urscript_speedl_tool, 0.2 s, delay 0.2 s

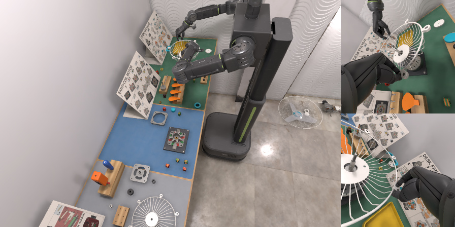R -13 936 1371, -9 100 -1, -96 -8 -28, 2, tips 14 29 104, 14 48 105, 6 38 53, -8 36 47, -18 35 43. L 36 946 1138, -8 100 0, 32 3 -95, 0, tips 8 -39 104, 15 -41 105, 5 -38 53, -9 -36 47, -18 -35 43. Base. Camera 1127, -8 82 57, 100 9 0

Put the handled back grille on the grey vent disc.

speedl(in_tool([-0.001, -0.001, 0.014, -0.02, -0.01, 0.00]), a=5) # right
rq_move(255) # right
set_thumb([0.000, 0.000, 0.000]) # right
set_index([0.000, 0.000, 0.000]) # right
set_middle([0.000, 0.000, 0.000]) # right
set_ring([0.000, 0.000, 0.000]) # right
set_little([0.000, 0.000, 0.000]) # right
speedl(in_tool([0.001, 0.000, 0.018, 0.00, 0.00, 0.00]), a=5) # left
rq_move(255) # left
set_thumb([0.000, 0.000, 0.000]) # left
set_index([0.000, 0.000, 0.000]) # left
set_middle([0.000, 0.000, 0.000]) # left
set_ring([0.000, 0.000, 0.000]) # left
set_little([0.000, 0.000, 0.000]) # left
set_base([0.000, 0.000, 0.00])
